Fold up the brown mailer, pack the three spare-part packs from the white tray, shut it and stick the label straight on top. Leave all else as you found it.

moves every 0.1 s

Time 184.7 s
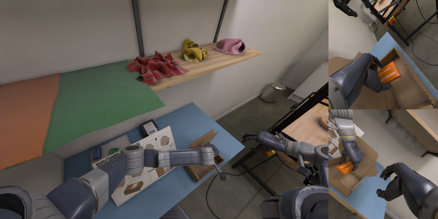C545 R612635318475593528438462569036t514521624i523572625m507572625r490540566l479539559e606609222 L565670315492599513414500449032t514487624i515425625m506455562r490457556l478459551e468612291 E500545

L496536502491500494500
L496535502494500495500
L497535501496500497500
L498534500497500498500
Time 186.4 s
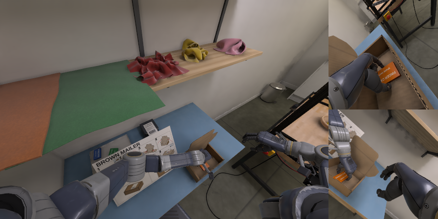C545 R612635318475593528438462569036t514521624i523572625m507572625r490540566l479539559e606609222 L564693316498600503414500449039t514491625i515420626m506455563r490457556l478459551e469616286 E500545

Lt500507500m500502507r500501504l500501503
Lt501504500m500501508r500502507l501502506
Lm500500506
Lm500500505r500500504l500500503
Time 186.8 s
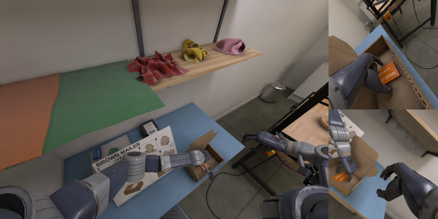C545 R612635318475593528438462569036t514521624i523572625m507572625r490540566l479539559e606609222 L564693316498600503414500449049t515497625i514410626m506456572r490460563l479461557e469616286 E500545

Lr500500502l500500502
Lr500500502l500500502
hold
L500495499501500500500r500500502
L500476498503500502500
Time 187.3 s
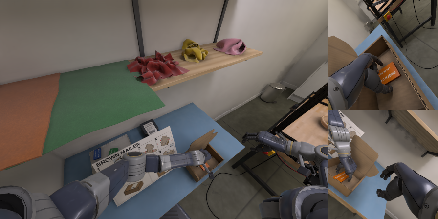C545 R612635318475593528438462569036t514521624i523572625m507572625r490540566l479539559e606609222 L564693316498600503414500449049t515497625i514410626m506457574r490459565l478461559e469616287 E500545

L500456497506500504500
L500447496507500504500
L501445496507500504500
L501445496506500504500e504485514
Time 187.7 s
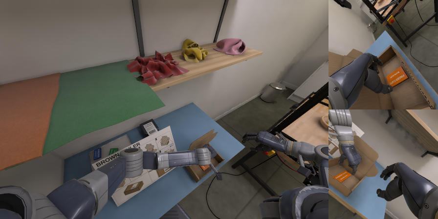C545 R612635318475593528438462569036t514521624i523572625m507572625r490540566l479539559e606609222 L565672315493599513414501449049t515497625i514410626m506457574r490459566l478461559e467614290 E500545

L500446497505500504500
L499446498504500503500
L500446498503500503500
L500446498503500503500e512478513
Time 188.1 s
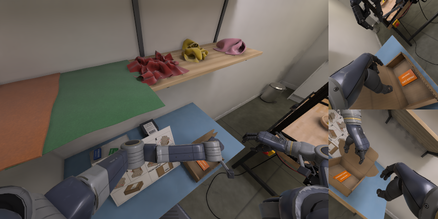C545 R612635318475593528438462569036t514521624i523572625m507572625r490540566l479539559e606609222 L565648315489597519414500448049t515497625i514410626m506457574r490459566l478461559e469607296 E500545

L499446498504500502500e512476514
L495448505503500502500e508476513
L490453514502500502500e503478513
L483464527502500502500e493483513
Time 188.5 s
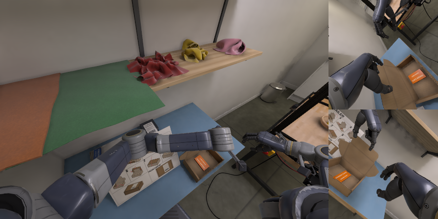C545 R612635318475593528438462569036t514521624i523572625m507572625r490540566l479539559e606609222 L563626318486596524414500449049t515497625i514410626m506457574r490459566l478461559e471597302 E500545

L476477536502500502500e484489512
L472493540502500501500e477497509
L472508540502500501500
L472520538503500502500
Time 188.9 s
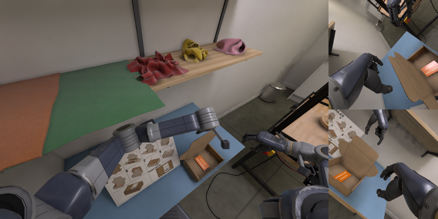C545 R612635318475593528438462569036t514521624i523572625m507572625r490540566l479539559e606609222 L552622335484595527414500449049t515497625i514410626m506457574r490459566l478461559e463596305 E500545

L473526536504500502500
L474528535503500502500
L473528535503500501500
L472528535503500501500e480506498
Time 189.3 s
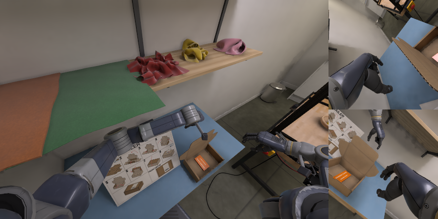C545 R612635318475593528438462569036t514521624i523572625m507572625r490540566l479539559e606609222 L541634352481593531414500449049t515497625i514410626m506457574r490459566l478461559e453601304 E500545

L470527534
L466524532500500499500
L462522528498500498500
L457518523495500496500
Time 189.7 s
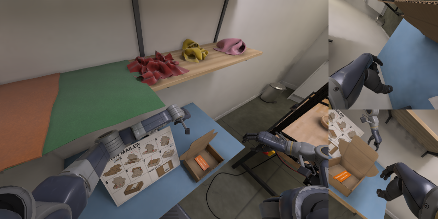C545 R612635318475593528438462569036t514521624i523572625m507572625r490540566l479539559e606609222 L527646366482593531414500449049t515497625i514410626m506457574r490459566l478461559e444604302 E500545

L452513518492500495500
L448508510491500495500
L446503502492500495500e466505488
L446498494492500495500
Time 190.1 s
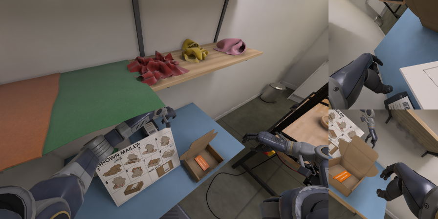C545 R612635318475593528438462569036t514521624i523572625m507572625r490540566l479539559e607609222 L505650371489598519414500449049t515497625i514410626m506457574r490459566l478461559e430607298 E500545

L446495489492500495500
L447493487492500495500
L448493487492500495500
L448494487491500496500e475500484
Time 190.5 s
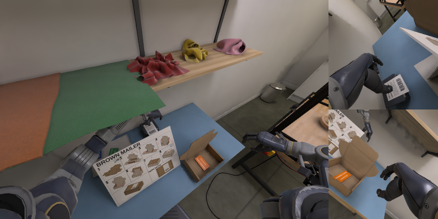C545 R613635318475593528438462569036t514521624i523572625m507572625r490540566l479539559e607609222 L483648367497600508414501449049t515497625i514410626m506457574r490459566l478461559e417610289 E500545

L447494487491500496500
L447495486492501496500
L448497485493502497500
L449500482495504498500
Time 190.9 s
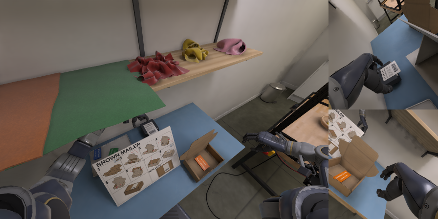C545 R613635318475593528438462569036t514521624i523572625m507572625r490540566l479539559e607609222 L460646361503600497414501450049t515497625i514410626m506457574r490459566l478461559e408611281 E500545

L450505479498506499500e483501480
L453511476502508500500e485504476
L455516474504511501500
L458519472506512502500
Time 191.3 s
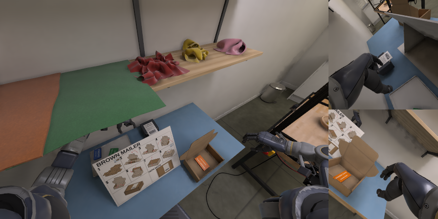C545 R613635318475593528438462569036t514521624i523572625m507572625r490540566l479539559e607609222 L439650351503600499408502461049t515497625i514410626m506457574r490459566l478461559e402613270 E500545

L459521472507513503500
L459522472507514503500
L459522472507514503500
L460522472507513503500e495503476
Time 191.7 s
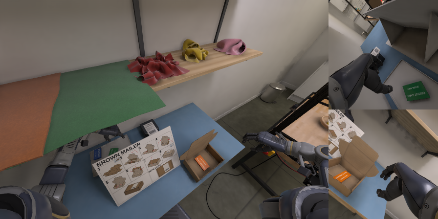C545 R613635318475593528438462569036t514521624i523572625m507572625r490540566l479539559e607609222 L421660340500600510402502480049t515497625i514410626m506457574r490459566l478461559e400617258 E500545

L463525474507512503500e496502479
L473535481505508502500e501504488
L486542490502505501500
L495529496
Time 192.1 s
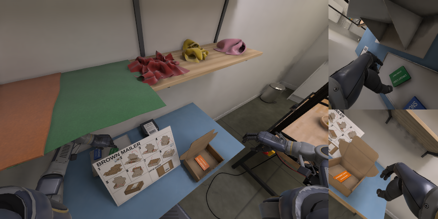C545 R613635318475593528438462569036t514521624i523572625m507572625r490540566l479539559e607609223 L409675332500598517400501493049t515497625i514410626m506457574r490459566l478461559e401619252 E500545

hold
hold
L500499499
L500502499
